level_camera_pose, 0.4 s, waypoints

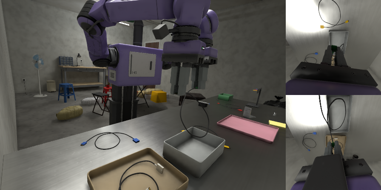R 100 64 368, 0 100 0, 76 0 -65, 11. L 201 64 484, 1 99 -16, 53 -14 -84, 16. Base. Camera 277, 1 22 97, 100 -6 0
R525516342500600500576500435011 L550516371501599484553486416016 B500500500

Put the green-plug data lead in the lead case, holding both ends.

R530543340500600500577500436000 L553543365501599484553486416000
